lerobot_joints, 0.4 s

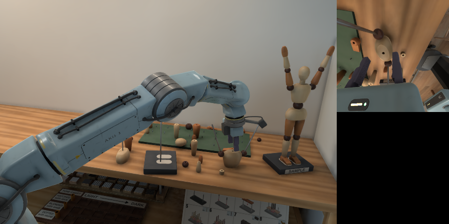R joints 45 65 22 44 -49 80 -160, 619 -460 92, 4 -13 -99, -94 -34 0, 54. Torso joints 468. Camera -297 -430 541, 91 22 -34, 24 -97 2
{"j1.pos": 45.5, "j2.pos": 65.0, "j3.pos": 22.1, "j4.pos": 44.1, "j5.pos": -49.4, "j6.pos": 80.1, "j7.pos": -160.5, "grip.pos": 75, "t1.pos": 468.5}

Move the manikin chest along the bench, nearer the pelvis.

{"j1.pos": 45.7, "j2.pos": 65.9, "j3.pos": 22.1, "j4.pos": 45.3, "j5.pos": -49.1, "j6.pos": 77.6, "j7.pos": -159.0, "grip.pos": 75, "t1.pos": 468.5}
